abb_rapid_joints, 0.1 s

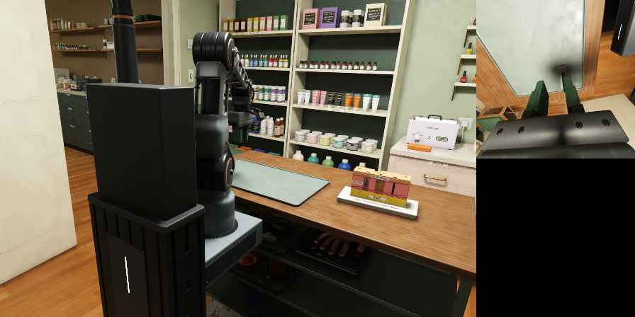R joints -21 1 113 1 65 112, 402 155 172, 1 -1 -100, -100 2 -1, 29. Torso joints 430. Base. Camera -559 -492 432, 79 54 -28, 57 -82 3
MoveAbsJ [-21.1,1.4,113.0,0.5,65.1,112.1], vmax, fine, tool0;
g_MoveTo 29.3;
Set_torso [430.3];
Set_base [0.0,0.0,0.0];

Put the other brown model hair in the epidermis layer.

MoveAbsJ [-27.3,3.3,112.2,1.1,63.6,118.4], vmax, fine, tool0;
Set_base [0.0,-0.1,0.0];
